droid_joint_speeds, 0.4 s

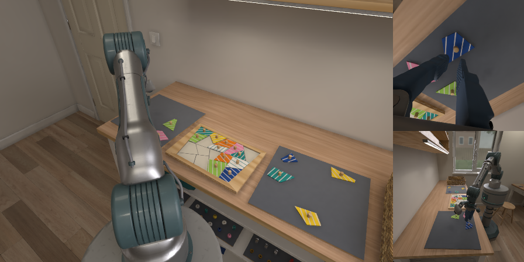R joints -37 56 73 -4 41 108, 610 420 904, 15 5 -99, 92 36 16, 22. Torso joints 243. Base. Camera -176 -191 1580, 72 30 -62, 38 -92 -1

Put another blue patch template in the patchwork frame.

[-0.01, 0.02, -0.02, 0.01, -0.01, -0.03, 0.76, 0.000, 0.000, 0.000, 0.000]
